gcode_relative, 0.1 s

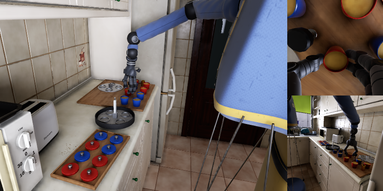R 771 -458 948, 6 8 -99, -83 56 0, 43, tips 0 -34 176, 15 32 178, -15 32 178. Base. Camera 156 759 1462, 35 -86 -38, -92 -39 4

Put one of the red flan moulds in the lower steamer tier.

G91 G1 X0.2 Y-0.1 Z4.3 A0.0 B0.0 C0.0 S28.8
